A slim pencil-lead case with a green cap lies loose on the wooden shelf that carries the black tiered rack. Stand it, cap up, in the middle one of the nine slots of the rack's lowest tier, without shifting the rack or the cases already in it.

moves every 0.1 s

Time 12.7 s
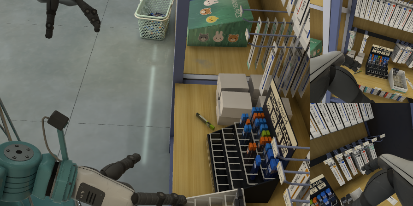C546 R499625323571546553562493422096t515488623i521606624m504606625e408568274 L449616423528557423407497464096t515512623i521394624m504394625e341587439

hold
Rm500498500
Ri498500500m500481499
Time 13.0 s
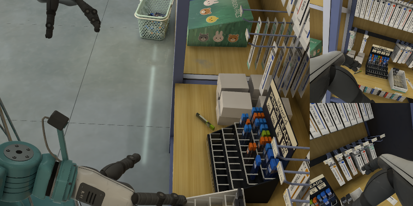C546 R499625323571546553562494422096t515488623i521606624m504605625e408568274 L449616423528557423407497464096t515512623i521394624m504394625e341588439

Ri496500500m500456485
Ri495500500m501444462
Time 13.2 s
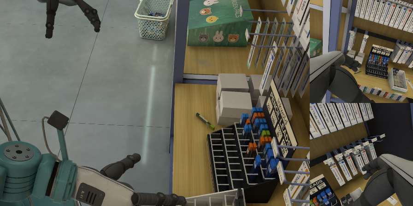C546 R499625323571546553562494422087t515488623i519605624m504575619e408568274 L449616423528557423407497464096t515512623i521394624m504394625e341588439

Ri496500500m502457456
Rm502480467
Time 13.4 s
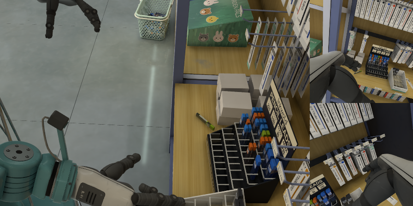C546 R499625323571546553562494422072t515488623i516605624m505546586e408568274 L449616423528557423407497464096t515512623i521394624m504394625e341588439

hold
Rm501498493
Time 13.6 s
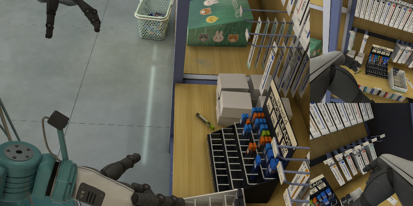C546 R499625323571546553562494422071t515488623i516605624m506544579e408568274 L449616423528557423407497464096t515512623i521394624m504394625e341588439

Ri500497501m500500495
R502500505500498499500t500506501i500489501e507502497
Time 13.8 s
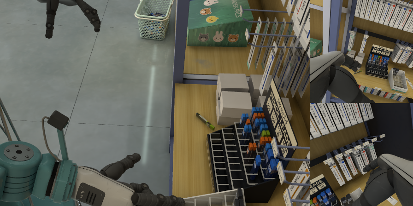C546 R499625323571546553562493422071t515488623i516604624m506543575e408568274 L449616423528557423407497464096t515512623i521394624m504394625e341588439

R505500514499495497500t500511501i500484501e513506497
R507501522498491496500t500512501i500486500e516509499
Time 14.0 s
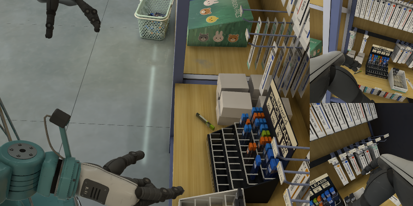C546 R501625327570545556566491425057t515496624i516592625m506544574e411569273 L449616423528557423407497464096t515512623i521394624m504394625e341588439

R508502528497489495500t500513500i500488500e516511502
R508502530497489495500t500513500i500487500e517512503
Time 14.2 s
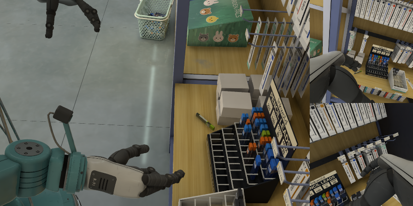C546 R502626333567544561571487431047t515503624i516585625m506544574e414572274 L449616423528557423407497464096t515512623i521394624m504394625e341587438

R507502528497489496500t500513500i500487500e516512504
R505501520498492497500t500513500i500488500e511508502
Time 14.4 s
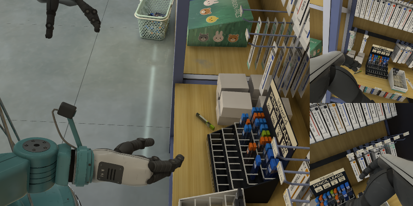C546 R504626339563543564576483437035t515510624i516577625m506544574e418574274 L449616423528557423407497464096t515512623i521394624m504394625e341587438

R502500509t500511500i500488500
Rt500510500i500489500
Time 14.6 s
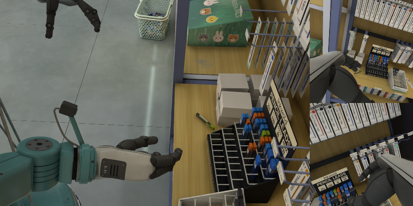C546 R504626340563543565577482438024t515517624i516570625m506544574e419575275 L449616423528557423407497464096t515512623i521394624m504394625e341588439

Rt500509500i500496500
R500500500t500509500i500496500
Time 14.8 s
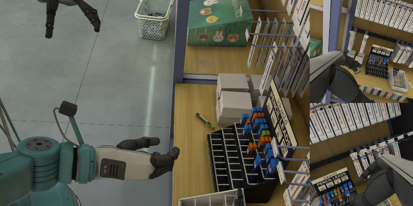C546 R504626340563543565577483438018t515522624i516567625m506544574e419575275 L449616423528557423407497464096t515512623i521394624m504394625e341588439

R500500502500499500500t500504500i499500500
R501500508500497499500t501507498i501489497m500500499
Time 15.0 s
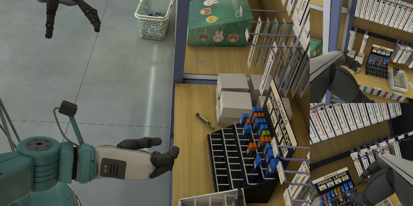C546 R504626341562543566577482439014t515526624i515566625m506544574e419575275 L449616423528557423407497464096t515512623i521394624m504394625e341588439

R502501519500493498500t500501500i500498500m500500501e504506506
R502502532500488496500t500504500i500499500m500500501e506511512
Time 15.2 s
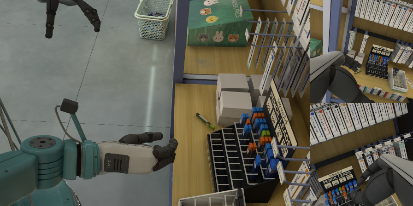C546 R504626346559542570580481444009t516528624i516561624m506543574e420576276 L449616423528557423407497464096t515512623i521394624m504394625e341588439

R501503544498483495500m500500501e509515516
R500505556497479494500t500506499i500494499m500500499e513518520
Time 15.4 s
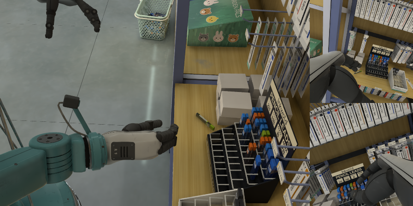C546 R504627353553541575585478452009t516529624i516563625m506544575e422580279 L449616423528557423407497464096t515512623i521394624m504394625e341587438

R497507565495475494500t502519494i503480493m500500497e516521524
R493511572492472494500t500505499i500497499m500500499e520522528
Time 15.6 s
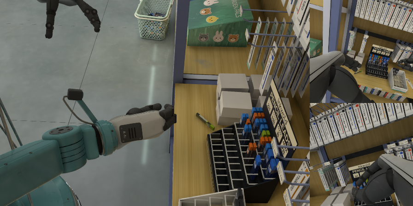C546 R503629371537542583592471473000t516539622i517552622m506544573e425584284 L449616423528557423407497464096t515512623i521394624m504394625e341587438

R491516575488469494500t499496502i499507502m500500501e523521533
R489521576484468494500e527520538
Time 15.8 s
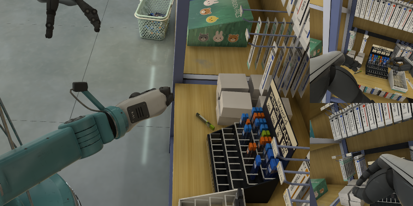C546 R500633388520548585594465497001t516535624i516559624m506544574e430589292 L449616423528557423407497464096t515512623i521394624m504394625e341588439

R488527572480469494500e530518541
R491531565475470493500t500497500e532515543
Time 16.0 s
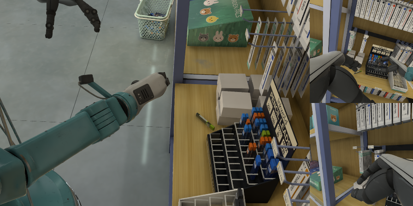C546 R497639403505560580589462523007t515531625i515562625m506544575e436593300 L449616423528557423407497464096t515512623i521394624m504394625e341588439

R498533556471473492500e534510545
R506532544468477492500e535506547
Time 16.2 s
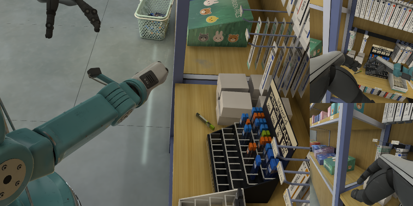C546 R497647413495576565580464548008t515530624i515563625m506544575e443595310 L449616423528557423407497464096t515512623i521394624m504394625e341587439

R517529533465482491500e534501547
R527523522464487489500e533497546
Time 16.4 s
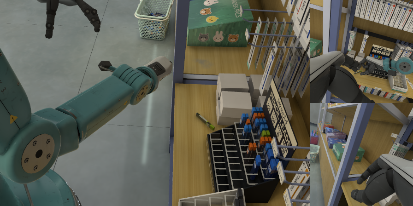C546 R501653419495590543571474565008t515530624i515563625m506544575e450596320 L449616423528557423407497464096t515512623i521394624m504394625e341587438

R536513512465493487500e531493544
R541503504467497486500e529489540
